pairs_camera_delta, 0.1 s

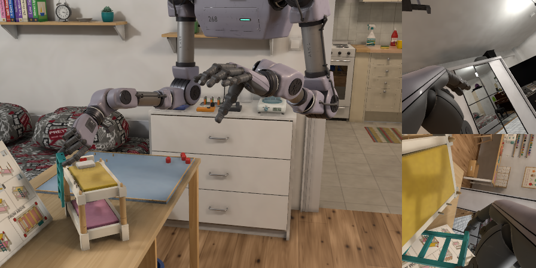R -405 66 1299, -78 63 -8, 37 36 -86, 33, tips 15 14 124, 23 78 125, 5 45 62, -12 43 55, -28 40 51. L 22 -76 967, -71 65 -28, 35 66 66, 96, tips 15 12 123, 26 -105 124, 5 -106 125, -16 -106 122, -40 -102 103. Base. Camera 679, 0 -96 -28

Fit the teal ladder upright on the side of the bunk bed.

R: position x=+13 y=+39 z=-21 rotation rx=-7.1 ry=+1.3 rz=-4.5 grip=-15 thumb thumb_x=+3 thumb_y=+22 thumb_z=-4 index index_x=-2 index_y=-23 index_z=-5 middle middle_x=+0 middle_y=+0 middle_z=+0 ring ring_x=+0 ring_y=+0 ring_z=+0 little little_x=+0 little_y=+0 little_z=+0 | L: position x=+0 y=+0 z=+0 rotation rx=+0.1 ry=+0.1 rz=+0.1
